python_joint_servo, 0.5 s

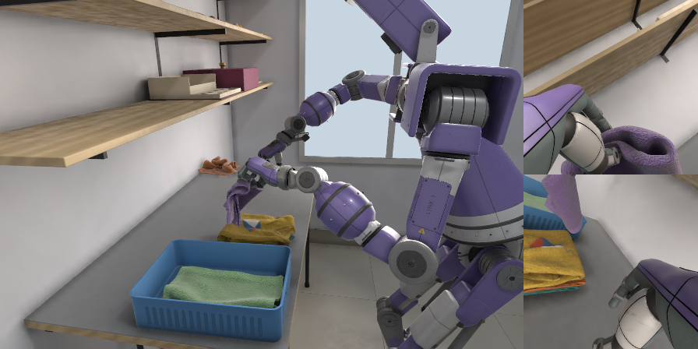R joints 123 65 -126 101 102 -18 -16, 529 -244 159, 11 9 -99, 75 64 14, 28, tips 15 17 124, 15 76 125, 6 44 74, -10 40 66. L joints 28 13 -21 123 -5 -37 18, 544 56 237, 73 -22 -65, -62 19 -76, 0, tips 14 -37 123, 17 -57 125, 6 -45 63, -10 -43 56. Torso joints 454. Base. Camera 288 937 569, 21 -92 -32, -98 -21 -3
right.servo_j([2.147, 1.130, -2.194, 1.761, 1.773, -0.315, -0.271])
right.gripper.move(0.028)
right.move_thumb(0.015, 0.017, 0.124)
right.move_index(0.015, 0.076, 0.125)
right.move_middle(0.006, 0.044, 0.074)
right.move_ring(-0.010, 0.040, 0.066)
left.servo_j([0.494, 0.229, -0.372, 2.143, -0.093, -0.645, 0.322])
left.gripper.move(0.000)
left.move_thumb(0.014, -0.037, 0.123)
left.move_index(0.017, -0.057, 0.125)
left.move_middle(0.006, -0.045, 0.063)
left.move_ring(-0.010, -0.043, 0.056)
torso.move(0.454)
base.move(0.000, 0.000, 0.000)

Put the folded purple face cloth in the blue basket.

right.servo_j([2.146, 1.131, -2.193, 1.761, 1.775, -0.315, -0.274])
right.move_thumb(0.015, 0.018, 0.124)
left.servo_j([0.493, 0.228, -0.373, 2.144, -0.094, -0.645, 0.322])
left.move_thumb(0.018, -0.055, 0.116)
left.move_index(0.020, -0.037, 0.116)
left.move_middle(0.006, -0.044, 0.063)
left.move_ring(-0.010, -0.043, 0.055)
base.move(0.009, 0.077, 0.001)
